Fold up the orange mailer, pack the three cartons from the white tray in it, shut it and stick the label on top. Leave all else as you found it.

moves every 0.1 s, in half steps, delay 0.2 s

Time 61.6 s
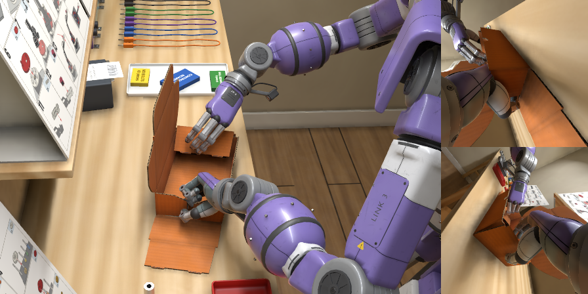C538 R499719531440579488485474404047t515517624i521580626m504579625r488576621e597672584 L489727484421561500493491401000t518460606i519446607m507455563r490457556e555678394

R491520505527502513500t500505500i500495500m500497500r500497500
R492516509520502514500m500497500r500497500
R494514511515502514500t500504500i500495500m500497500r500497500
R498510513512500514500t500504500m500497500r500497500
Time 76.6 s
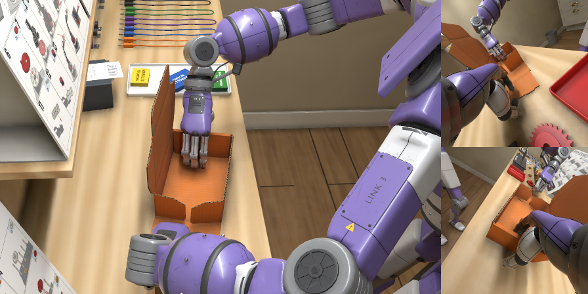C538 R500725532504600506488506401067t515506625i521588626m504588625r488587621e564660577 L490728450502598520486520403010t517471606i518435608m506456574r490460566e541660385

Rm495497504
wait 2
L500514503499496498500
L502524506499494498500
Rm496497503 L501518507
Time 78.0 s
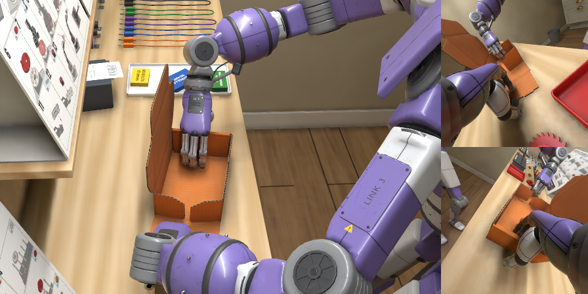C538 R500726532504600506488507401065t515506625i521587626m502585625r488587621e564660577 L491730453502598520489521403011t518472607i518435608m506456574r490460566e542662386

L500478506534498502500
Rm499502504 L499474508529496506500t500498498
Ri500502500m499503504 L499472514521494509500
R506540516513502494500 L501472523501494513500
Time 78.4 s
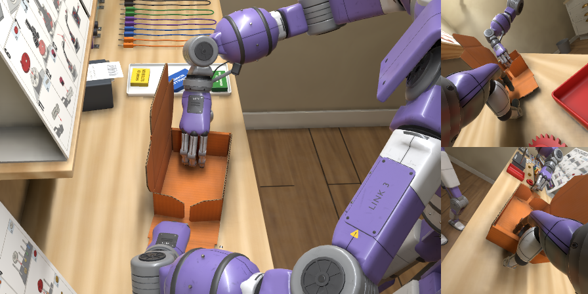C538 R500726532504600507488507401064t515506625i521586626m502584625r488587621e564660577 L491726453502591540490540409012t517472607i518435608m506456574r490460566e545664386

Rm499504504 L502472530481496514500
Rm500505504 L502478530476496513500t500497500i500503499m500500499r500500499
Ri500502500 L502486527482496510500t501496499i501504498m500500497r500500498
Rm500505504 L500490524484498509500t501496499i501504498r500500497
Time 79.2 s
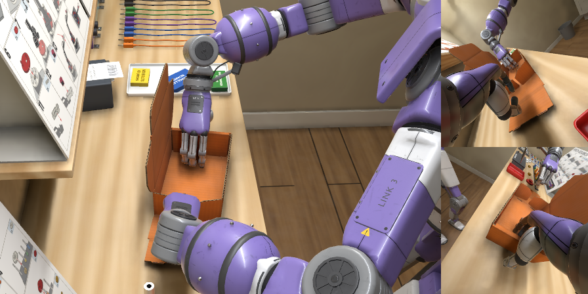C538 R500726533503600507487507401066t515506625i522588625m503586625r488587621e564660577 L492718461484595528489527404004t518467605i519440606m506456571r490460563e546657379

Ri498500500m500505504 L499516533471500504500t499504502
Rm500505504 L499522520471500504500t500504502i499496502
L497520508471500504500t500498501i500503501m500499503
Rm500506504 L495512494479500503500t500496500i500505500m500499502
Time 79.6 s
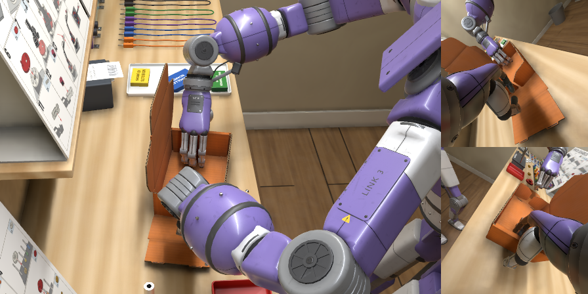C538 R500726533503600507487507401066t515506625i521588625m504587625r488587621e564660577 L492719468480598508489506401004t517467606i518439607m506458572r490460565e539656384

Ri499499500 L495504485487500501500t500496500i501504500
L497502487t500499499i500502499
Lt501495497i501506497m500500498r500500498
Lt500499500i500501500m499500500r500500501
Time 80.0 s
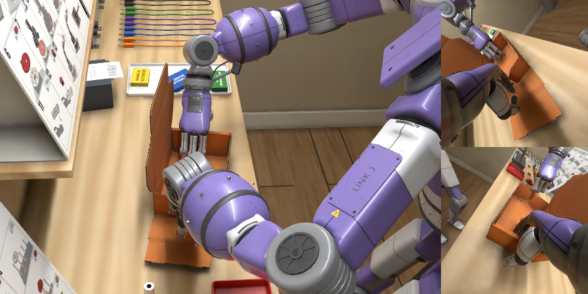C538 R499726533503600507487507401066t515506625i521588625m504587625r488587621e564660577 L492721467478597493489490401001t517465606i518442608m506457574r490460566e536656387

Ri500498500 Lt500499500i500503499m500500499r500500499
Lt500502502i500500502m500500501r500500501
Rm500507504 L497502503t500498501i501504501
Lt500497501
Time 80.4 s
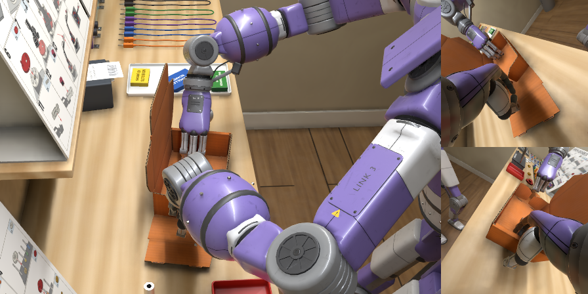C538 R499726533503600507487507401066t515506625i521588625m504587625r488587621e564660577 L492721466478597492489490401000t518463605i519445607m506457573r490460565e536656387

Ri500498500 Lt500496500
Lt500496500i500502500
Ri500498500 L497500503t500497498i500504498
Ri500498500 L497488505496500501500t500496497i500506496m500500497r500500497
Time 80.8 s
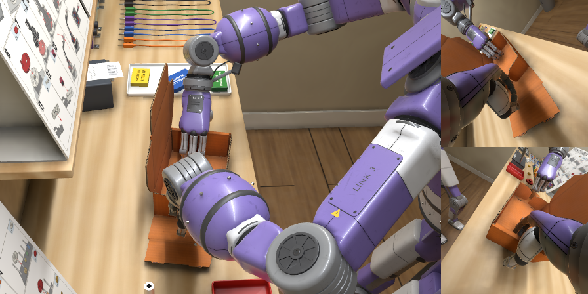C538 R499726533503600507487507401066t515506625i521588625m504587625r488587621e564660577 L492721466478597492489490401000t518460607i520448608m506457574r490460566e536656387

Rm499508504 L498472510493500501500t500498499i500504498
L499462517494500500500m500500497r500500497
L498460525m500500497r500500497
L499458538r500499498
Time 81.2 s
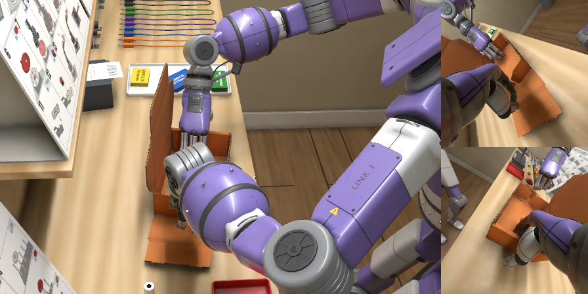C538 R499726533503600507487507401065t515506625i521586625m504587625r488587621e565660577 L492717467478597489489487402000t517460606i519449608m506457571r490460563e535655387

L502458548m500499498r500499498
L503464561i501502498
L503476564t501498498m500500499
Rm498507505 L501490541
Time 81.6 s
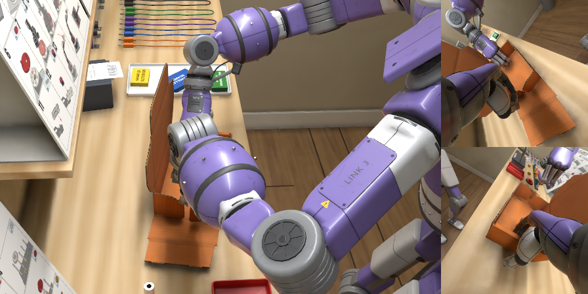C538 R499726533503600507487507401065t515506625i521586625m504587625r488587621e565660577 L493707475478597489489486402000t517460607i519449608m507456569r490459561e531655391

Ri500500501 L498498515i500502499
hold
Ri500501500 Li500501499
Rm499508504 Lt500499499
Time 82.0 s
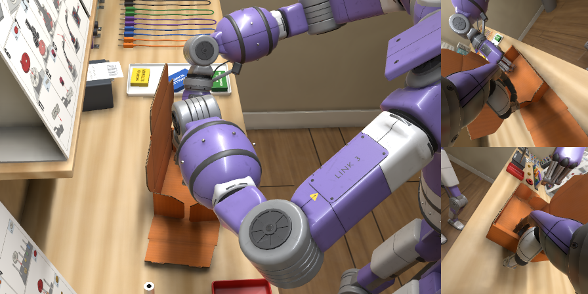C538 R500725533503600507487507401065t515506625i521586626m504587625r488587621e565660578 L494705483478597489489486402000t518460606i520449608m507456568r490459560e527656397

Lt500502504i499496506m500500503r500500501
Lt501517515i497479517m499498524r500504514
Lt497535519i498460518m498479547r499492544
Lt498545512i500455508m496445550r498463558
Lt498535503i504468499m497446532r498435544
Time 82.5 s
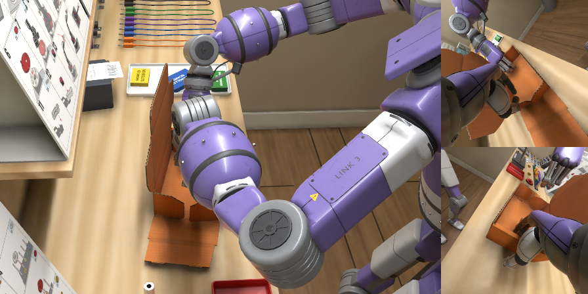C538 R499725533503600507487507401066t515506625i521587625m504587625r488587621e565660578 L494705483478597489489486402009t518470616i517435621m506458583r490462569e527656397

Lt499519498m500464510
Lt499507498i503494499m501485500
Rm498508503 Lm501491500r500488498
Rm498509503
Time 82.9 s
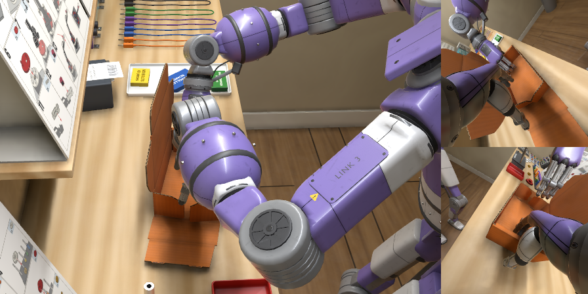C538 R499725533503600507487507401066t515506625i521587625m504587625r488587621e565660578 L494705482478597489489486402096t515511623i520395624m503401626r488402623e527656397

Lm500499500
Li498500500m500523497r500512501
Li496500500m501546483r500539494
Rm499508504 Li495501500m502554460r501561468
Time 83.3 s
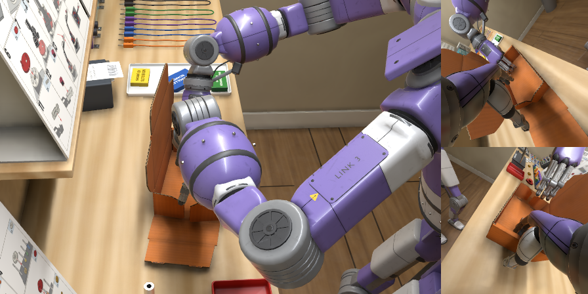C538 R500726533503600507487507401066t515506625i521587625m504588625r488587621e565660578 L494705483478597489489486402096t515512623i521394624m504396626r488394622e527656397

Ri501499500 Lm502537455r502550450
Li498500500m502515468r502524456
Lm501503486
Lr501501493
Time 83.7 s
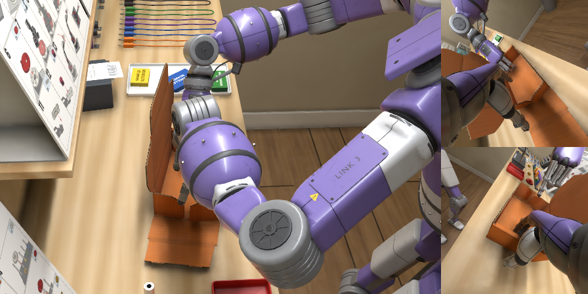C538 R500726533503600507487507401066t515506625i521587625m504588625r488587621e565660578 L494705483478597489489486402073t515512623i516395624m506455583r489459582e527656397

Lr500500495
L496500495t500490501i499504501
L494496478505500496500t500484502i499509502
L491492463509500492500t500485498i500511501
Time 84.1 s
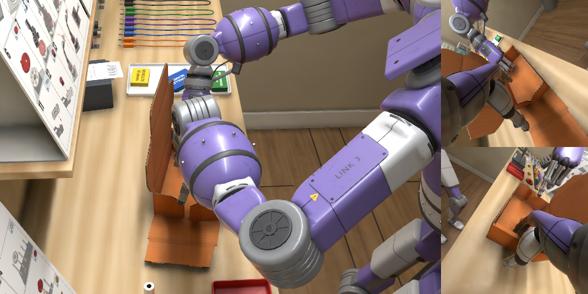C538 R500726533503600507487507401066t515506625i521587625m504588625r488587621e565660578 L494705482478597489489486402072t515512623i515394624m506456575r490460567e527656397

Rm498507505 L490490455512500492500t500487492i500513497
L489488454512500492500t500488485i500511493
L490490458510500494500t501490486i500512486e517474461
Rm499508504 L489492457509500492500t501490490i501511485e518476463
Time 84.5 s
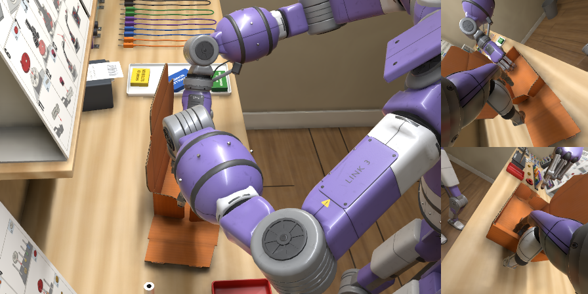C538 R500725533503600507487507401066t515506625i521587625m504587625r488587621e565660578 L493703475482598495488493401044t515492619i515411624m506456575r490460566e531654391

L489494457509500492500t502489496i502510490
L490498455511500491500t501492498i502510496
L490504455512500492500t501496499i501506499
L490510458510500494500t500500499i500505500
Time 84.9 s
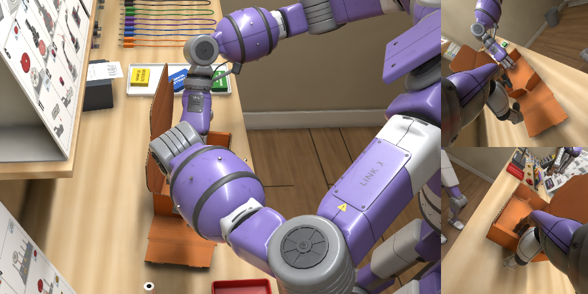C538 R500725533503600507487507401066t515506625i522587625m504587625r488587621e565660578 L492701465487599503488501401023t517478607i516425608m506456575r490460566e535649383

L490520461509500492500t500501500i500504500
L491528465509500492500
L494536471511500491500t500497500
Rm498508504 L493540477512500492500t500498499i500503499m500500499
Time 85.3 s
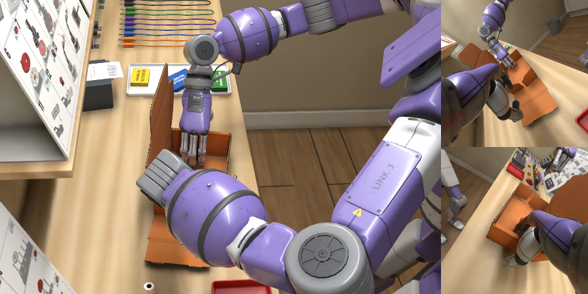C538 R500725533503600507487507401066t515506625i522587625m504587625r488587621e565660578 L491703457492599511488510401018t517477606i517432608m506456575r490460566e539647378

L494544481510502494500t500499500i500500499
L494546487510502494500t500499500i500501500
L493546492509500492500t500496499i500504499m500500498r500499498
L496548495509500492500t500499500i500500501m500500501r500499500
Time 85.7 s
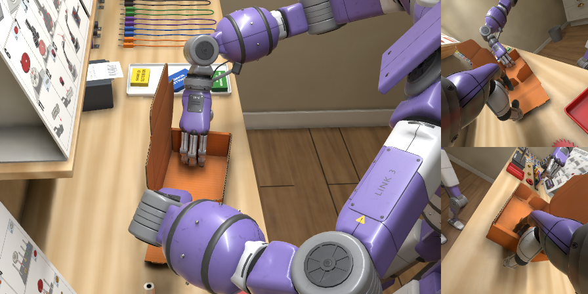C538 R500725533503600507487507401066t515506625i522587625m504587625r488587621e565660578 L490711452497598519488518402015t517475606i517434607m507456574r490460566e542650378

R507540508 L496548498509500492500i500498501r500500501
L496548501508500493500t500501501
Rm499509504 L495548504
L497540503e498512513
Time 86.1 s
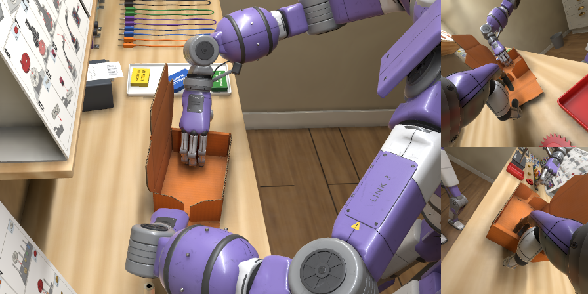C538 R500725533503600507487507401065t515506625i522587625m504587625r488587621e565660578 L490721451503596526489526404013t517473606i518434608m507456574r490460566e542657381

L498522501
L496506501
Rm498510504
hold
